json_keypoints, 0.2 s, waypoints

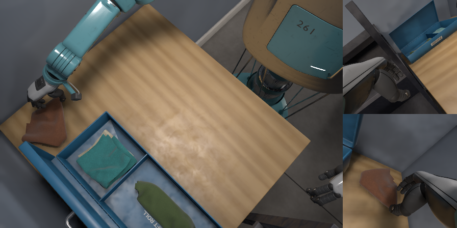R 580 -587 921, 2 -2 -100, 73 -68 3, 44, tips 15 17 124, 21 76 125, 4 77 126. L 408 193 1003, 16 -19 -97, -95 24 -20, 41, tips 15 -19 124, 21 -75 125, 4 -75 125. Base. Camera 646 -116 1773, -25 -15 -96, -52 86 1
{"right": {"points": [577.5, -584.5, 1040.7, 556.4, -564.6, 919.9, 603.4, -608.7, 921.6], "thumb": [14.9, 17.0, 124.3], "index": [21.4, 76.4, 125.3], "middle": [3.9, 76.6, 125.7]}, "left": {"points": [388.8, 215.9, 1119.5, 379.3, 200.7, 997.0, 437.2, 186.3, 1009.5], "thumb": [14.6, -18.7, 124.1], "index": [21.5, -74.6, 125.2], "middle": [3.7, -74.8, 125.2]}, "base": [0.0, 0.0, 0.000]}

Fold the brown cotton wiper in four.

{"right": {"points": [580.1, -585.1, 1036.7, 559.3, -565.5, 915.9, 606.0, -609.2, 917.7], "thumb": [15.1, 17.2, 124.4], "index": [21.3, 74.7, 125.3], "middle": [3.9, 76.7, 125.7]}, "left": {"points": [389.8, 215.4, 1119.7, 379.8, 200.5, 997.2, 438.1, 186.0, 1009.5], "thumb": [14.7, -18.4, 124.1], "index": [21.4, -74.7, 125.2], "middle": [3.8, -74.9, 125.1]}, "base": [0.1, -0.1, 0.001]}
